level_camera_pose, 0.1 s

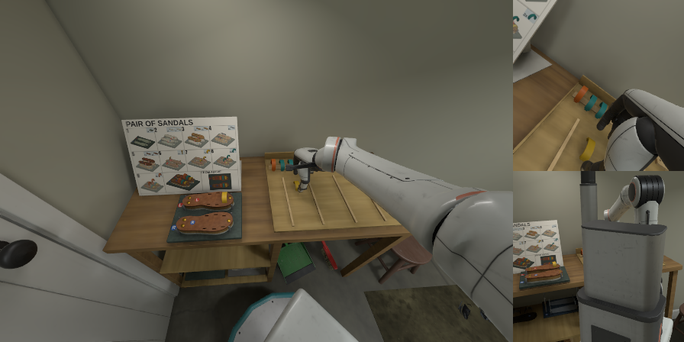R 171 525 459, -1 100 4, -6 -4 100, 42, tips 21 22 176, 21 111 178, 9 62 106, -14 57 94, -30 55 84. Base. Head 43 46. Camera 1386, 0 72 69, 100 0 0
R543631365499600504494496600042t500500500i500500500m500500500r500500500l500500500 B500500500 E500500

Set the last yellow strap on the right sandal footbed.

R543632365499600504494496600042t500502500i500498500m500500499
